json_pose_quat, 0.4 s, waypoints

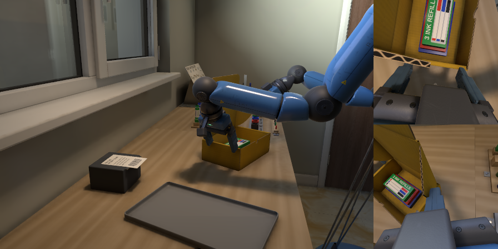R 527 -42 158, 64 45 -62, 57 -82 0, 0. L 526 247 86, -6 -46 -89, -99 14 0, 89. Base. Camera 142 1095 414, 51 -82 -27, -85 -53 1
{"right": {"position": [0.527, -0.042, 0.158], "rotation": [0.131, -0.857, -0.271, -0.418], "gripper": 0.000}, "left": {"position": [0.526, 0.247, 0.086], "rotation": [0.178, 0.636, -0.734, 0.157], "gripper": 0.089}, "base": [0.000, 0.000, 0.000]}

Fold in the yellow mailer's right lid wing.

{"right": {"position": [0.542, 0.017, 0.131], "rotation": [0.098, -0.877, -0.203, -0.425]}, "left": {"position": [0.526, 0.245, 0.078], "rotation": [0.177, 0.639, -0.733, 0.152], "gripper": 0.090}}
